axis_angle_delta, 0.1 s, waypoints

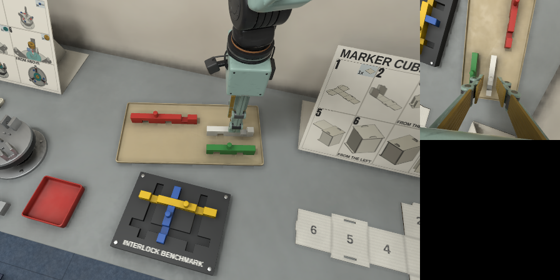R 867 156 89, -2 1 -100, 99 -11 -2, 38. Base. Camera 469 284 688, 49 -8 -87, -10 -99 3

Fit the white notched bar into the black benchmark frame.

position: 0.2 0.0 -0.9; rotation: -0.29 -0.96 -0.07 1.0
base: 0.0 0.0 0.0
